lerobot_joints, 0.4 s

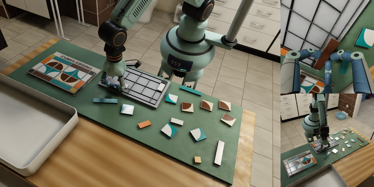R joints 20 34 91 4 52 -22, 480 -176 898, -7 3 -100, 100 0 -7, 20, tips 0 -24 132, 12 10 131, -11 10 131. Torso joints 260. Base. Camera 1032 128 1516, -65 -23 -72, -42 90 9
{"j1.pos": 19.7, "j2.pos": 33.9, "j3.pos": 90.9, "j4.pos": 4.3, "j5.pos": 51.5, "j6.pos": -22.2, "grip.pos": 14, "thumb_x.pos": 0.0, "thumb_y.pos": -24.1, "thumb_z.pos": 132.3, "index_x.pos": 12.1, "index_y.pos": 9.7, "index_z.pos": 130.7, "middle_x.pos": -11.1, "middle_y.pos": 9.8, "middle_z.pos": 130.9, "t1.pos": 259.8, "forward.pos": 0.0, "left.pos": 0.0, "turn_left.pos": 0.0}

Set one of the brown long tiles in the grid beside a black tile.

{"j1.pos": 19.9, "j2.pos": 34.1, "j3.pos": 90.8, "j4.pos": 4.2, "j5.pos": 52.0, "j6.pos": -22.2, "grip.pos": 3, "thumb_x.pos": 0.0, "thumb_y.pos": -16.3, "thumb_z.pos": 129.2, "index_x.pos": 8.5, "index_y.pos": 4.5, "index_z.pos": 126.9, "middle_x.pos": -8.0, "middle_y.pos": 4.0, "middle_z.pos": 127.5, "t1.pos": 259.8, "forward.pos": 0.0, "left.pos": 0.0, "turn_left.pos": 0.0}
